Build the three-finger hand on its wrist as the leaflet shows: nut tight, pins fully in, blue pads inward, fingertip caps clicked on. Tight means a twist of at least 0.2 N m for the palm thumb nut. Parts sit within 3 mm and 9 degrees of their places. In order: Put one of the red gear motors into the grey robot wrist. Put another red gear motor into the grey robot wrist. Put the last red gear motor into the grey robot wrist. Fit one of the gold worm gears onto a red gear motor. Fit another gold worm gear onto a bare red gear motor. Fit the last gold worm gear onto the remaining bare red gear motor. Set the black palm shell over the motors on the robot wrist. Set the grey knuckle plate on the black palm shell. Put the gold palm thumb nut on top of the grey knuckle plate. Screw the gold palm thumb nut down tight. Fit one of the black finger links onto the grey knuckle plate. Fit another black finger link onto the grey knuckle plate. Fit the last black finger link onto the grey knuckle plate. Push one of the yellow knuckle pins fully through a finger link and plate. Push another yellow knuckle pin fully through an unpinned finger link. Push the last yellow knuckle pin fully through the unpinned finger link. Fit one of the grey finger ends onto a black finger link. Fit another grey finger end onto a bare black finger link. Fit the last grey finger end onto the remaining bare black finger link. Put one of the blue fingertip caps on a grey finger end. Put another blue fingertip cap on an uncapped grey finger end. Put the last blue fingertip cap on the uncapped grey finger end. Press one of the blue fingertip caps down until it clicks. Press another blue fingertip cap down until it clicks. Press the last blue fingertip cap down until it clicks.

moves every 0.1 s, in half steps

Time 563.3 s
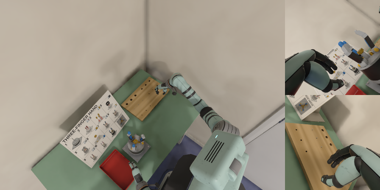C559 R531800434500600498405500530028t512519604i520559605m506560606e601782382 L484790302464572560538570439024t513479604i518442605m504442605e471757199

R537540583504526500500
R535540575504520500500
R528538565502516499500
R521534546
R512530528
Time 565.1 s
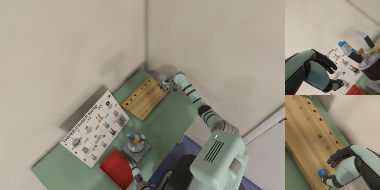C559 R538815453500600500410500543028t512519604i520559605m506560606e598780384 L484790302464572560538570439024t513479604i518442605m504442605e471757199

R502504499
R502512499
R500514500503500501500
R500514500t500502500i500498500m500497500
R501512497t501504499m500497499
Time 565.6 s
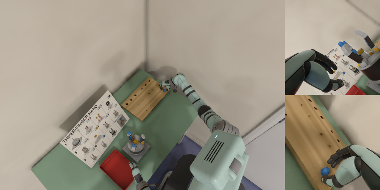C559 R538818453500600501410500543027t512520604i520559605m506559606e598781383 L484790302464572560538570439024t513479604i518442605m504442605e471757199

R501508497t500502500m500498500
R502504499t500503499i499498499m500498499
R502500499t500500501i500499500m499500500
hold
Rm500501500
Rt500504500i500495500m500496500
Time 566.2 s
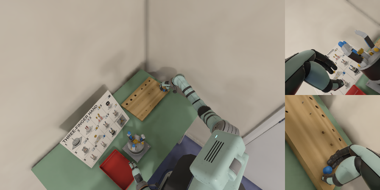C559 R539820453500600501410500543022t513522605i520557605m505557605e598781383 L484790302464572560538570439024t513479604i518442605m504442605e471757199

Rt500506500
Rt500506500i500494500m500495500
Rt500505500i500495500m500495500
Rt500502500i500498500m500495500
Ri499498499m500499500
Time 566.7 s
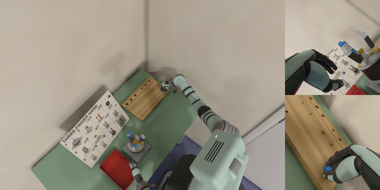C559 R539820453500600501410500543011t513527605i521551606m505551606e598781383 L484790302464572560538570439024t513479604i518442605m504442605e471757199

Rt501507498i499496499m500499499
Rt501512496i499495498m500497498
Rt501514495i499493498m500495498
Rm500495498
Ri498493498
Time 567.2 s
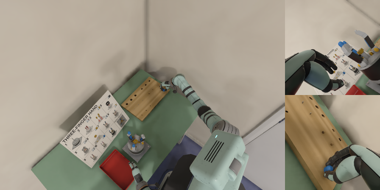C559 R539820453500600501410500543008t512530604i521550605m505551605e598781383 L484790302464572560538570439024t513479604i518442605m504442605e471757199

hold
Rm500494498
hold
hold
R501494497
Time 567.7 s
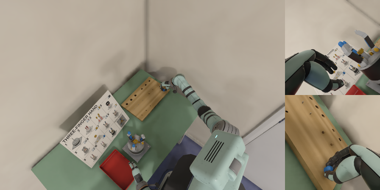C559 R539820453500600501410500543007t512530604i520550606m506550605e598781383 L484790302464572560538570439024t513479604i518442605m504442605e471757199

R501488497
R501484497
R500478496
R497470483
R491462466500496500500
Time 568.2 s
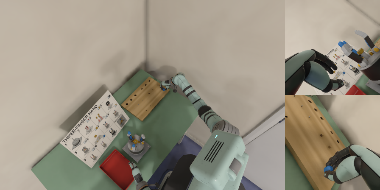C559 R538816452500600501410500543007t512530604i520550606m506550605e599782383 L484790302464572560538570439024t513479604i518442605m504442605e471757199

R481454446498488501500
R475450429498482501500
R470448417500478500500
R468448411500474500500e503508489
R466450408498470501500t502510497m499494497
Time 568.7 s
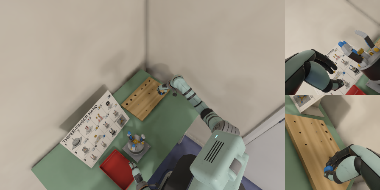C559 R531803432500600502404499527007t512530604i520550606m506550605e602784380 L484790302464572560538570439024t513479604i518442605m504442605e471757199

R465450406498470501500
R464452405498468501500
R464454405498468501500e489496505
R466454403498468501500e481494507
R466454403498466501500e480490513
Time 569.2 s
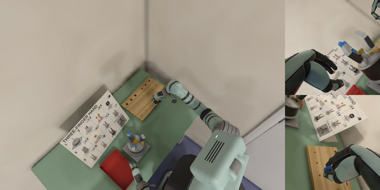C559 R521791407499600502400499498007t513530604i520550605m505549605e601784380 L484790302464572560538570439024t513479604i518442605m504442605e471757199

R466456403498466501500e475486516
R464456405497468502500e467484516
R463456403497468502500e459482514
R465458402498468501500e452480513
R465460402498470501500e445480510
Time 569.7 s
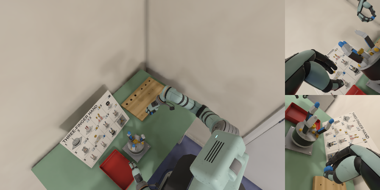C559 R511780380498600501405498468007t513530604i520550605m505549604e591779384 L484790302464572560538570439024t513479604i518442605m504442605e471757199

R465460402498470501500e440480506
R465460402498472501500e434480501
R463464403498474501500e430482494
R466470408497478502500e434484489
R471478419498484501500e443490484
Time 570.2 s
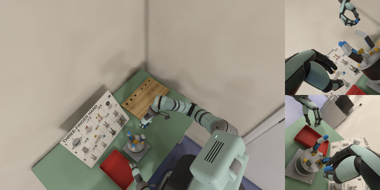C559 R501771354497600500416497446007t513530604i520550605m505549604e574774384 L484790302464572560538570439024t513479604i518442605m504442605e471757199

R479492440498490501500e457500480
R486504459e476510480
R495510480
R500512493
R502510499
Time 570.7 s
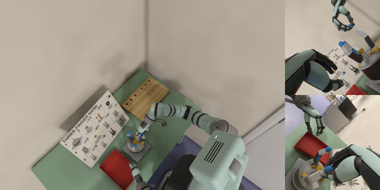C559 R497772344497600499418497442007t513530604i520550605m505549604e568775380 L484790302464572560538570439024t513479604i518442605m504442605e471757199

R503504501
R503500501t501511496m500496498
hold
hold
hold
